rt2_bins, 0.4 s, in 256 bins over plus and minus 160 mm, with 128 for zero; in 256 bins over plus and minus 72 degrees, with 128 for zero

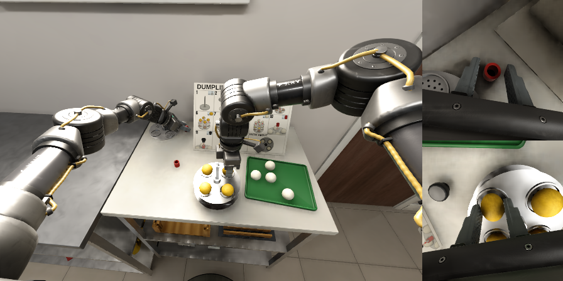R 488 -20 94, 0 0 -100, -99 -14 0, 33. L 786 201 25, 44 -56 -71, -79 -62 0, 38. Base. Camera 132 7 584, 71 7 -70, 9 -100 0

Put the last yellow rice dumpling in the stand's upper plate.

0 128 128 128 128 128 128 140 128 128 128 128 128 128 255 128 128 128
